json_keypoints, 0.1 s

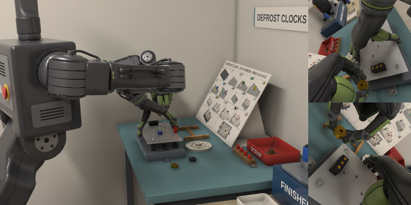R 475 44 57, -1 -14 -99, 95 -31 4, 96, tips 16 -21 118, 21 115 118, 4 111 123, -12 111 119, -27 110 98. L 549 132 107, 1 0 -100, 7 100 0, 16, tips 15 -30 124, 24 -62 126, 6 -61 125, -10 -42 56, -22 -42 51. Base. Camera -305 -1091 514, 54 80 -24, 82 -57 -3
{"right": {"points": [476.4, 61.0, 175.9, 420.3, 62.3, 55.0, 530.5, 26.3, 59.2], "thumb": [15.7, -21.2, 117.9], "index": [21.4, 114.8, 117.8], "middle": [4.3, 111.5, 122.6], "ring": [-12.4, 111.4, 119.3], "little": [-26.7, 109.7, 98.5]}, "left": {"points": [547.7, 132.0, 227.0, 550.1, 149.9, 107.0, 547.4, 113.6, 107.0], "thumb": [14.9, -30.0, 124.3], "index": [23.7, -61.8, 125.6], "middle": [5.9, -61.1, 124.7], "ring": [-10.4, -42.0, 55.9], "little": [-21.9, -41.6, 50.9]}, "base": [0.0, 0.0, 0.000]}

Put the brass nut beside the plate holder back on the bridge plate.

{"right": {"points": [477.0, 60.7, 176.6, 421.0, 62.2, 55.7, 531.1, 26.0, 59.8], "thumb": [13.3, -9.8, 120.9], "index": [22.4, 107.6, 120.8], "middle": [5.1, 102.4, 123.8], "ring": [-11.5, 104.3, 121.4], "little": [-30.4, 111.8, 96.4]}, "left": {"points": [512.0, 129.4, 226.8, 515.3, 139.4, 106.8, 510.5, 118.4, 106.8], "thumb": [17.4, -48.8, 118.4], "index": [22.1, -51.7, 122.7], "middle": [5.5, -53.8, 121.4], "ring": [-10.6, -42.2, 55.7], "little": [-21.2, -40.8, 51.6]}, "base": [0.2, 0.0, 0.000]}
